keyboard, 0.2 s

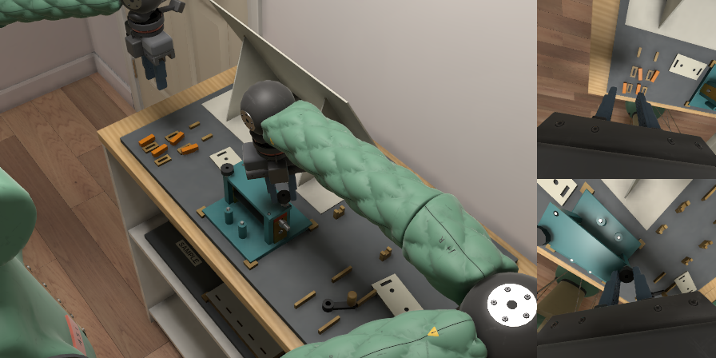R 20 897 804, 12 99 1, 99 -12 6, 23. L -242 862 1100, 0 100 -1, 61 -1 -79, 34. Camera 1033, -1 73 68, 100 1 0

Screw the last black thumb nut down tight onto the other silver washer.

R> f3 x23
